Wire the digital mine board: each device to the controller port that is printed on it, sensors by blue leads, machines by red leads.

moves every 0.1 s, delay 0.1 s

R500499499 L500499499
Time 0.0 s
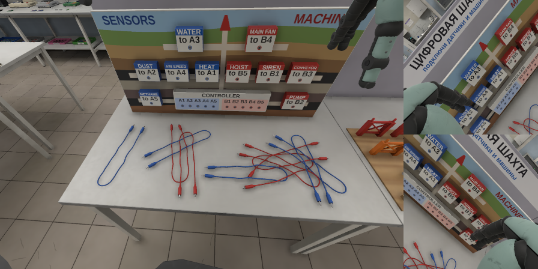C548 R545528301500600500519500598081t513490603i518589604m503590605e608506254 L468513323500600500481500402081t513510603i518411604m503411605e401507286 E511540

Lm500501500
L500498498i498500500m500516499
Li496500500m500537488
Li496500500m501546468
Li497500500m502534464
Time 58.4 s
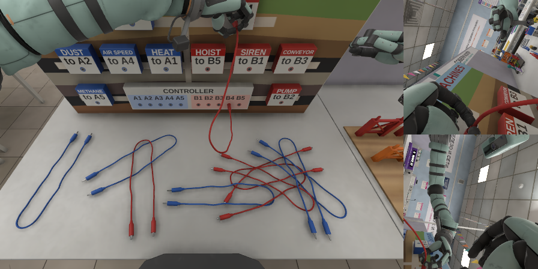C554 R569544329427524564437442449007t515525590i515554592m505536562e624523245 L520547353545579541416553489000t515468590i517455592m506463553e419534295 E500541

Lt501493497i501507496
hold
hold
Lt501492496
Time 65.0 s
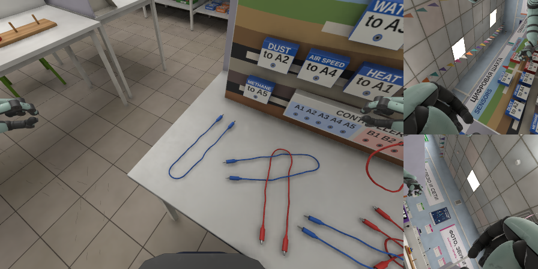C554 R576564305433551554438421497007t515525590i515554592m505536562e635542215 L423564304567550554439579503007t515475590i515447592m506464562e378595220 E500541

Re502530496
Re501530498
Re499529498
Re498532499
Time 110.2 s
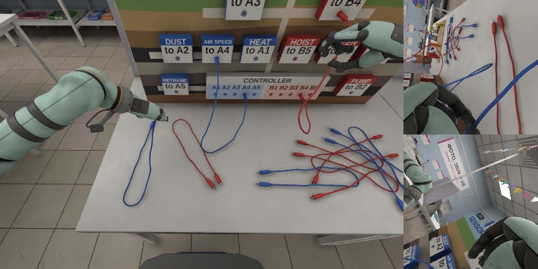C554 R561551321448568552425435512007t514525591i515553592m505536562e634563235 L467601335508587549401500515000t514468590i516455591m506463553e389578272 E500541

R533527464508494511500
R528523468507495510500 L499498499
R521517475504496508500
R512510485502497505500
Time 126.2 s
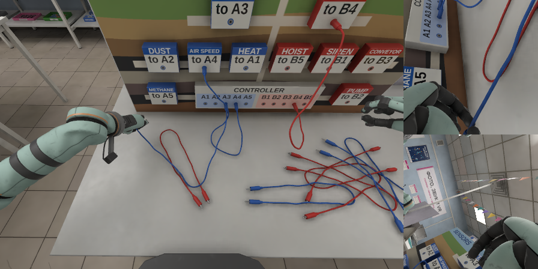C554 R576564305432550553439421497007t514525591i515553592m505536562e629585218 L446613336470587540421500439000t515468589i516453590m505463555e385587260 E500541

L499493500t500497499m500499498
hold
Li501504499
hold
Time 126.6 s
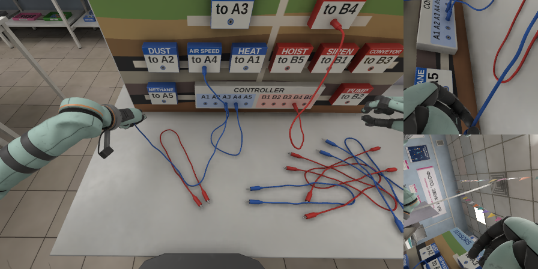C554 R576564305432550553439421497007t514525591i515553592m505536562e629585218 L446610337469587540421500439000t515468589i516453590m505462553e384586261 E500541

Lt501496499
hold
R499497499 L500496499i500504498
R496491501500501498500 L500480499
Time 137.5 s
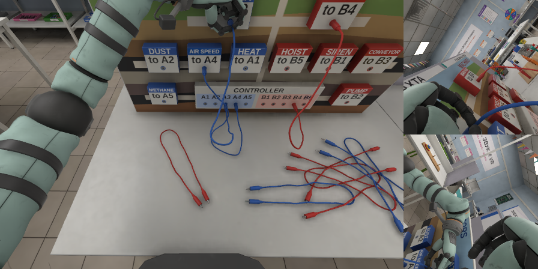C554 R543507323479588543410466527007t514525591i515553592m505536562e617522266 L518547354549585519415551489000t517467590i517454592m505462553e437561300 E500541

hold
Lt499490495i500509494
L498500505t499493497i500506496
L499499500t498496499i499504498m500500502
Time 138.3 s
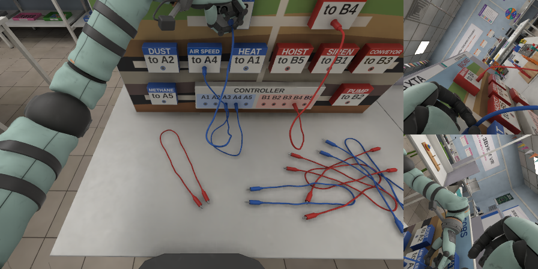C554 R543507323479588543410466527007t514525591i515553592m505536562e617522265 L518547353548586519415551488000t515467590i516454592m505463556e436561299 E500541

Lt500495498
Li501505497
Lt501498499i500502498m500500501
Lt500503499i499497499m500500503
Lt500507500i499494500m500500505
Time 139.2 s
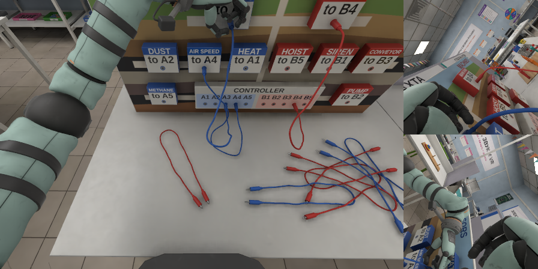C554 R543507323479588543410466527007t514525591i515553592m505536562e617522265 L518547352548586519415551489007t514474590i515447592m505464562e436561299 E500541

R499500498 L497497497
R503506496501499501500 L488488489501500500500
R508513493503498503500 L476480480502500499500
R513521490505497506500 L463482473504499497500
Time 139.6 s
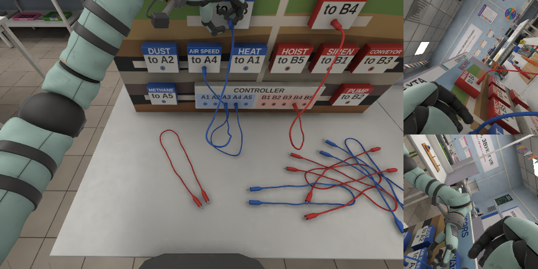C554 R544510322478587544410464526007t514525591i515553592m505536562e618523264 L514544349548585519415551489007t514475590i515447592m505464562e434561298 E500541

R517527489505496507500 L452488469505499496500
R518530488505496508500 L447497468506500495500
R518531487505496508500 L446504470506499495500e457529475
R517529488504496507500 L450508474505499495500e463530473
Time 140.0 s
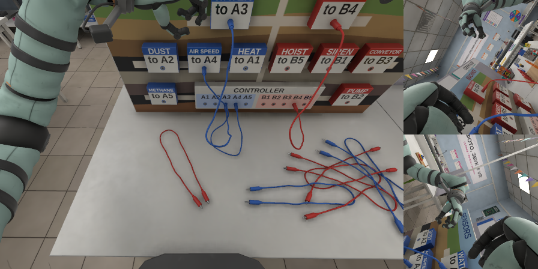C554 R552522318465580549414452517007t514525591i515553592m505536562e628530248 L494541337553580528418557492007t514475590i515447592m505464562e414568293 E500541

R514526489503496506500e495469453 L455510477505500496500e468527472
R515528490503497506500 L455512477505499496500e470528468
R518529489504498508500 L450514476506499494500e472531461
R520531488504497509500 L447517475506499494500e474534455
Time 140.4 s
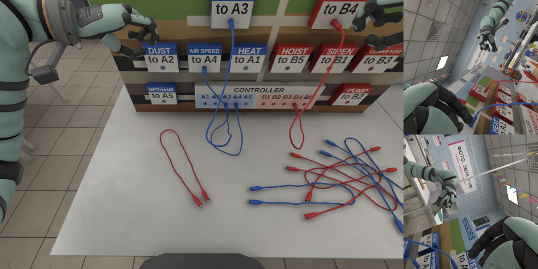C554 R559535314456573552419443510007t514525591i515553592m505536562e628519226 L474545327558573536423564495007t514475590i515447592m505464562e399580280 E500541

R520532488503496509500 L447518474506498494500e480534452
R520532488503496509500 L447519475506498494500e486533450
R519531488504497509500 L447519475506498494500e492531450
R518531488503497509500 L447520475505497493500e497528451
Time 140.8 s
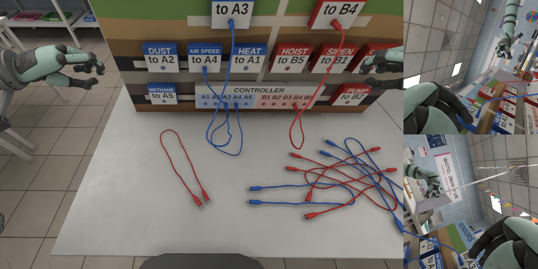C554 R568549309444562555428431503007t514525591i515553592m505536562e627518219 L450554316563563545430571500007t514475590i515447592m505464562e390596258 E500541

R517531489502496508500 L446520475505497493500e500524453
R515527490502497507500 L450519477505498494500e502518460
R512520492501498506500 L459516482504498495500e503513469
R507512495500498504500 L472510487502498497500e502507480
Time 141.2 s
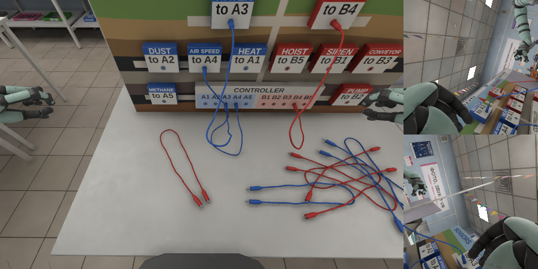C554 R575561305435552555437423498007t514525591i515553592m505536562e629521221 L428562306567552553437578503007t514475590i515447592m505464562e390607238 E500541

R503505498 L487504494
hold
R499499499
hold
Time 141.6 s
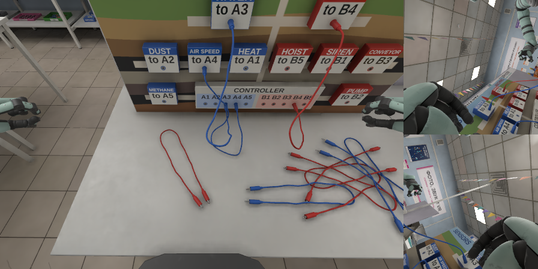C554 R576564305433551554438421497007t514525591i515553592m505536562e629522223 L423564304567551554439579503007t514475590i515447592m505464562e390609232 E500541

hold
hold
R501498499 L500499498
hold
hold
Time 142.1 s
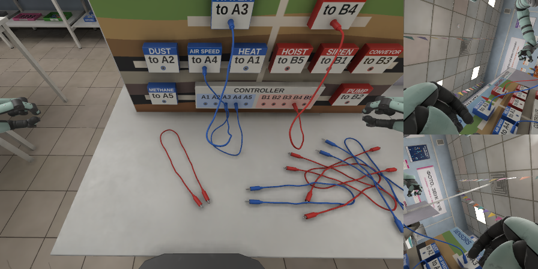C554 R577564305433551554438421497007t514525591i515553592m505536562e629522223 L423564304567551554438579503007t514475590i515447592m505464562e390609232 E500541

R500499499
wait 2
B500493500
B500480500
B500466500
L509496499 B500454499
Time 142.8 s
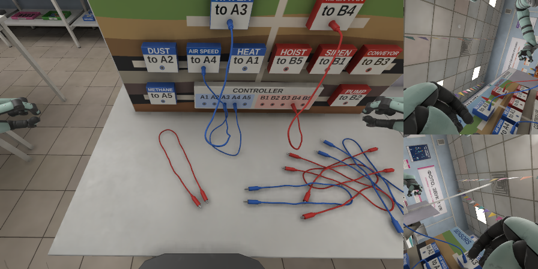C554 R577563305433551554438422497007t514525591i515553592m505536562e632522223 L424565304568550554439579503007t514475590i515447592m505464562e393609232 E500541

B500446499
B500443500
B500444500
B500449499
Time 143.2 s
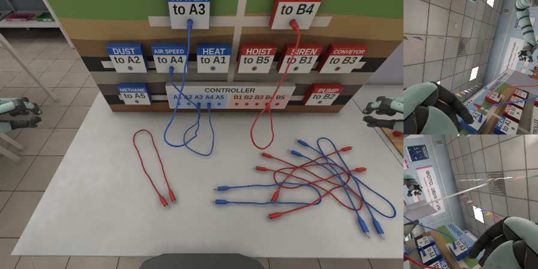C554 R577564305432551554439421497007t514525591i515553592m505536562e632522223 L423564304567551554438579503007t514475590i515447592m505464562e392609232 E500541

B499458499
B499470500
B500485500
hold
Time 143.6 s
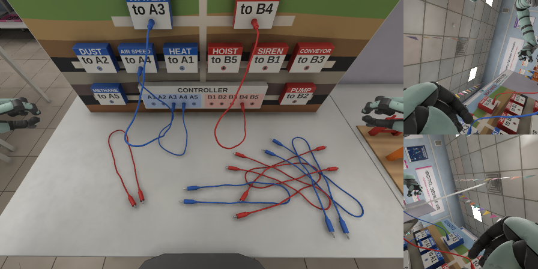C554 R576564305432550554439421497007t514525591i515553592m505536562e627522223 L423564304567551554438578503007t514475590i515447592m505464562e388609232 E500541

hold
hold
hold
hold
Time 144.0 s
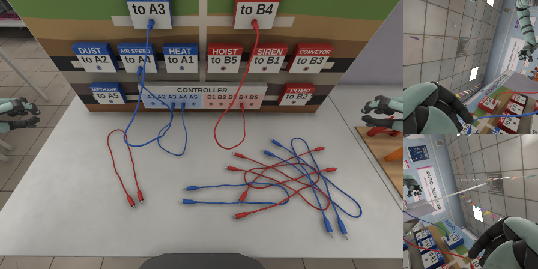C554 R577564305433551554438422497007t514525591i515553592m505536562e631522222 L423565304568550554439579503007t514475590i515447592m505464562e391609232 E500541

hold
hold
hold
R487502498500493496500
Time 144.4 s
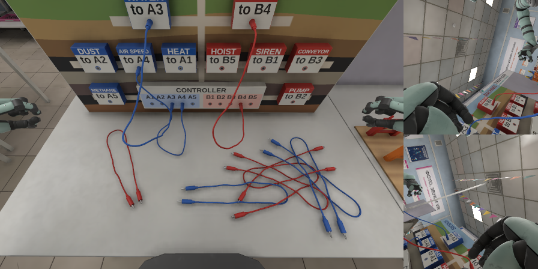C554 R577564305432551554439421497007t514525591i515553592m505536562e629522223 L423564304567551554438579503007t514475590i515447592m505464562e390609232 E500541

R475507496501485492500
R466510495502479489500
R460512495503476487500
R457513495504475486500
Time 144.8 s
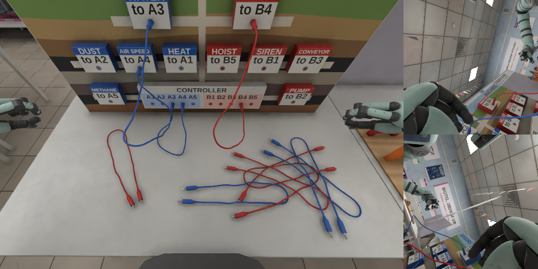C554 R564568303428559537432430479007t514525591i515553592m505536562e631529233 L423564304567551554438579503007t514475590i515447592m505464562e390609232 E500541

R457513494505474487500
R457514493506474487500
R456514493507474488500
R456515493509474489500e480518554
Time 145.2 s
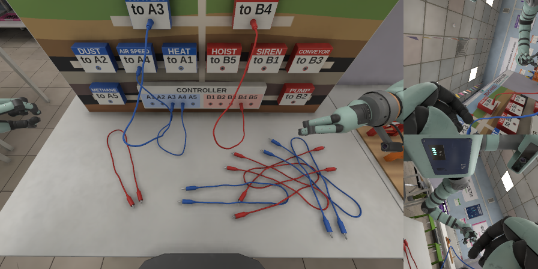C554 R545576300431571514434447446007t514525591i515553592m505536562e629541254 L423564304567551554438579503007t514475590i515447592m505464562e390609232 E500541

R457516493510475489500
R456516493511475490500
R455517492512475492500
R456520492513475493500
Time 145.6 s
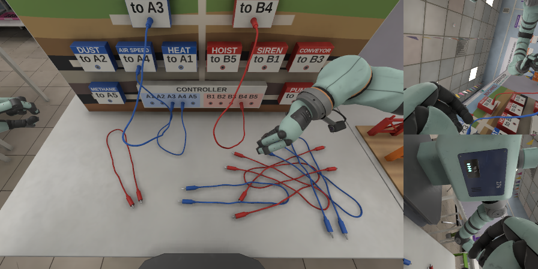C554 R528582296439579501452464420007t514525591i515553592m505536562e619545271 L423564304567551554438579503007t514475590i515447592m505464562e390608232 E500541

R457523492514475494500
R457528492514475496500
R459533492513476497500
R466537493511480498500
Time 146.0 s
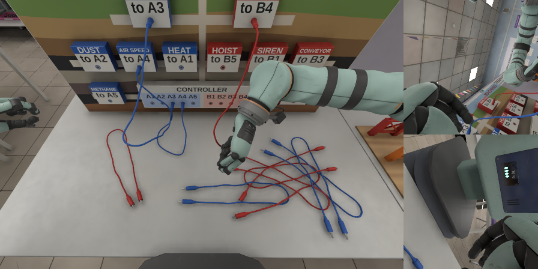C554 R508594293447585495486486402007t514525591i515553592m505536562e598549290 L423564304567551554438579503007t514475590i515447592m505464562e390608232 E500541

R474539494509485499500
R486534496506492500500
R495526498503497500500
R500514498
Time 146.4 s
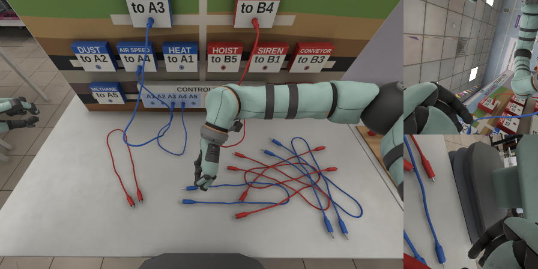C554 R497611291451587494509499400007t514525591i515553592m505536562e581555297 L424564304567551554439579503007t514475590i515447592m505464562e391608232 E500541

R501503499501500501500
Re498497500
R500498499500500500500
hold
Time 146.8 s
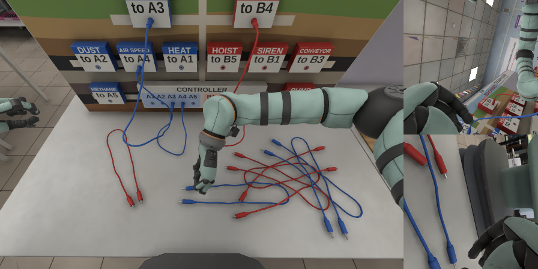C554 R496615291450587495510500401007t514525591i515553592m505536562e579556298 L424564304567551554439579503007t514475590i515447592m505464562e391608232 E500541

hold
hold
R502512499
R502525499
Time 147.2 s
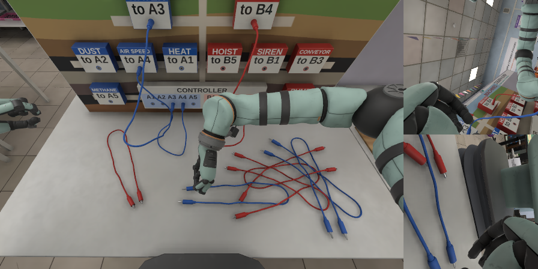C554 R496616291450587495510500401007t514525591i515553592m505536562e579556298 L424565304567551554439579503007t514475590i515447592m505464562e391609232 E500541

R502525499
R501520499
R501516499
R501512499
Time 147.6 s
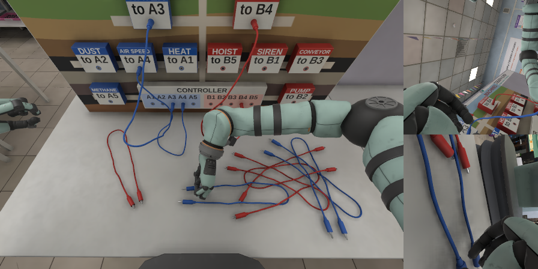C554 R496627291450587494511499401007t514525591i515553592m505536562e578563297 L424564304567551554439579503007t514475590i515447592m505464562e391609232 E500541

R501506499
hold
Rt501504500i501495500
hold
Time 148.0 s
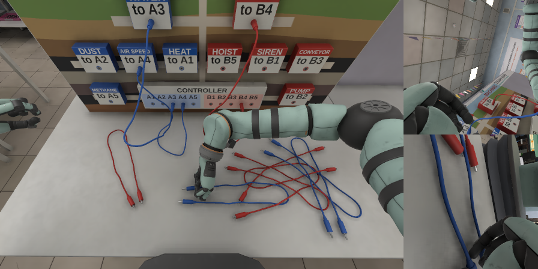C554 R496630292450587495511500401006t514526590i515552591m505536562e577565297 L424565304567551554439579503007t514475590i515447592m505464562e391609232 E500541

hold
Rt500502500i500496500
Rt500502500i500496501
Rt500503500i500496501
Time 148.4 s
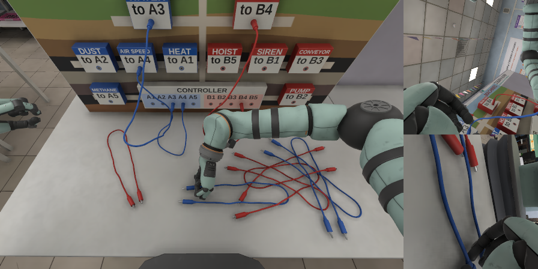C554 R496630292450587495511500401000t514529590i515548591m505536562e577565297 L424565304567551554439579503007t514475590i515447592m505464562e391609232 E500541

Rt500501500i500496500
Rt500501499i500499499
Rt501506497i501495497m500500498
Rt502510494i502491494m500500497
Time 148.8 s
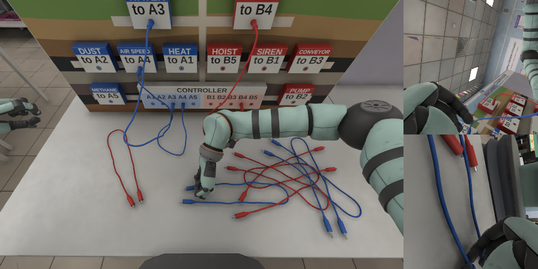C554 R496630292451587495510500401000t514530590i516546591m505536562e577564297 L424565304567551554439579503007t514475590i515447592m505464562e391609232 E500541

R501495500t502511495i502490495
R501486499m500500497
R501475499t501508497i501492496
R501465499500499500500t501505498i501495498m500500497
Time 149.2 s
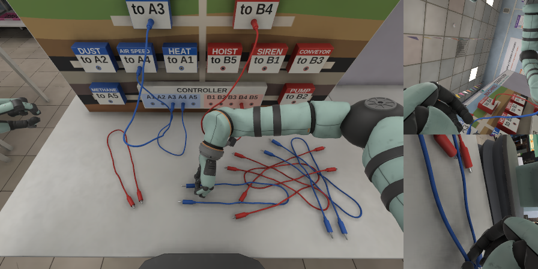C554 R496624291451587495510500401000t515532589i518545591m506536558e578561297 L424564304567551554439579503007t514475590i515447592m505464562e391609232 E500541

R500462499t501504499i499496498
R500466498t501504498i497496498m500500497
R501476499t501506497i500493496
R501489499t501507497i501492496m500500498
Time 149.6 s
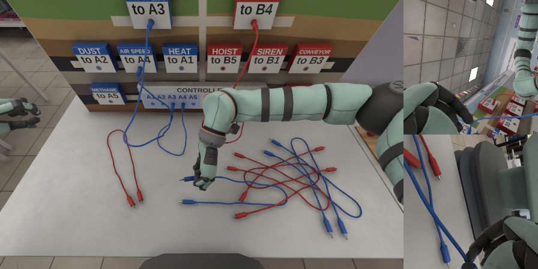C554 R496611291451587495511500401000t514532590i516545592m506536555e580555298 L424564304567551554439579503007t514475590i515447592m505464562e391609232 E500541

Rt501505498i500495497m500501498
hold
hold
hold
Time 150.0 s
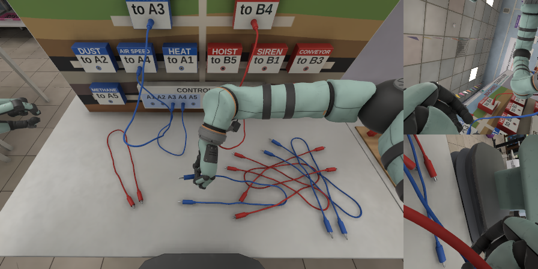C554 R496610291451587494511500401000t514532590i516545592m506537553e580553298 L424564304567551554439579503007t514475590i515447592m505464562e391609232 E500541

hold
R502499499
hold
R502499499
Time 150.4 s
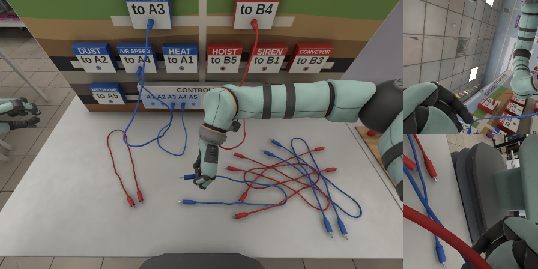C554 R496610291451587494511500401000t514532590i516545592m506537553e580553298 L424564304567551554439579503007t514475590i515447592m505464562e391609232 E500541

hold
hold
R500479500500502500500 L504496501500500502500
R500458503498506499500 L508494503499500504500
R500453507494514498500 L511492504498500506500
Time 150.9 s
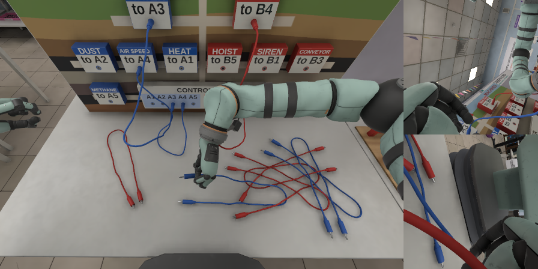C554 R496604292451587495509499400000t514532590i516545592m506537553e582549297 L425564305566552554437578502007t514475590i515447592m505464562e390607233 E500541

R498456512491522498500t501506497i501494496 L513490506497500508500
R498469516489527499500t502507497i502492496 L515488509497499510500
R498484518488529500500t502508496i502491495 L517488509497499510500
R498493519487530501500t502509495 L517488509496499510500
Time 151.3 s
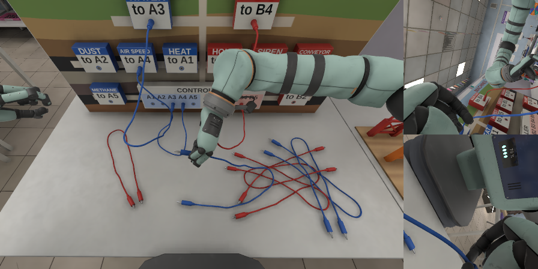C554 R495588298452588500474486405000t514532590i518544592m506537553e588546295 L430560308558563551427569499007t514475590i515447592m505464562e384599240 E500541

R498499518487530502500t502511495i500490494 L517487509496499510500
R498503518488529504500t502511494i502489493 L517487509496499510500
R498506519489529506500 L516488509496499510500
R498508520490529507500 L516488509495499510500
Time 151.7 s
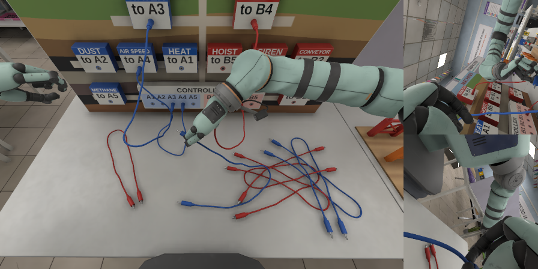C554 R494589307450587505436467430000t514532590i516544592m506537553e595552292 L437556313547575547417556493007t514475590i515447592m505464562e378586248 E500541

R499511521490529508500 L517488508495499509500
R499514523491530510500 L516488508496498508500
R498516526493530511500 L514489508496498508500
R498519531495530512500 L512491506496499507500
